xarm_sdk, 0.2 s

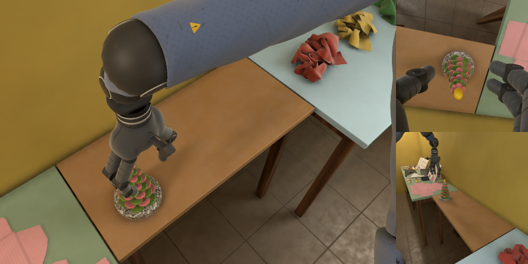R 534 -504 291, 2 4 -100, 57 82 4, 79, tips 0 -52 177, 15 50 178, -15 50 178. Base. Camera 378 -192 893, 8 -57 -82, -99 -13 0
arm.set_servo_cartesian([534.4, -504.2, 290.6, 177.6, -0.2, 145.0])
arm.set_gripper_position(443)
arm.move_thumb(0.0, -51.7, 176.8)
arm.move_index(15.2, 50.1, 177.8)
arm.move_middle(-15.2, 50.3, 178.0)
base.move(0.0, 0.0, 0.0)

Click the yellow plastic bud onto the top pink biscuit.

finish()
